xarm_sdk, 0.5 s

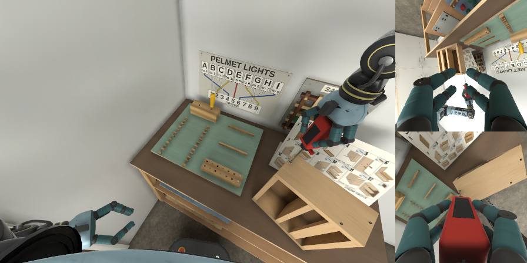R 424 -271 460, -1 -1 -100, -94 -35 2, 33, tips 20 -23 130, 19 26 130, -19 23 130, -19 -25 131. L 180 219 293, 42 -81 -41, 91 39 17, 18, tips 19 17 131, 19 -17 131, -19 -17 131, -19 16 131. Base. Head 8 52. Camera 125 12 806, 61 8 -79, 14 -99 0
right.set_servo_cartesian([424.5, -271.3, 460.4, 179.1, -0.3, -69.5])
right.set_gripper_position(254)
right.move_thumb(19.5, -23.2, 129.8)
right.move_index(18.6, 26.3, 130.1)
right.move_middle(-18.6, 23.3, 129.9)
right.move_ring(-18.6, -25.3, 130.6)
left.set_servo_cartesian([180.3, 219.5, 293.2, 157.1, 63.3, 92.4])
left.set_gripper_position(135)
left.move_thumb(18.5, 16.8, 131.2)
left.move_index(18.6, -17.2, 131.2)
left.move_middle(-18.6, -16.7, 130.9)
left.move_ring(-18.6, 16.4, 131.0)
base.move(0.0, 0.0, 0.0)
head.move(7.9, 51.9)

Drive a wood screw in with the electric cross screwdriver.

right.set_servo_cartesian([423.2, -271.2, 451.8, 178.8, 0.0, -69.8])
right.set_gripper_position(142)
right.move_thumb(18.8, 12.9, 110.8)
right.move_index(19.6, -27.6, 84.2)
right.move_middle(-17.6, -27.9, 89.9)
right.move_ring(-17.6, 28.7, 84.7)
left.set_servo_cartesian([180.4, 219.4, 293.3, 157.1, 63.3, 92.3])
left.move_thumb(19.0, 16.8, 131.3)
left.move_middle(-18.6, -16.2, 131.1)
left.move_ring(-18.6, 16.6, 131.1)
